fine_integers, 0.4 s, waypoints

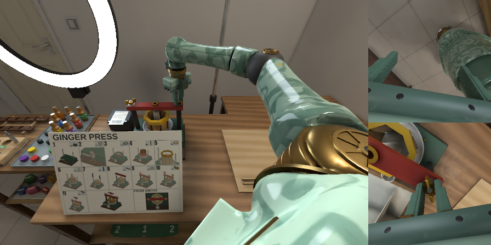R 525 -438 1052, 1 -1 -100, -1 -100 1, 19. L 154 336 781, -1 0 -100, 0 -100 0, 110. Base. Head -45 41. Camera 112 -60 1421, 53 -53 -66, -71 -71 0
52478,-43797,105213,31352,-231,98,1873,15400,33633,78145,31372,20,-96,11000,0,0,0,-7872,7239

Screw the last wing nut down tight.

52452,-43735,105216,28941,-12209,162,0,15403,33662,78157,31422,11,-12,11000,-25,4,-7,-7878,7241
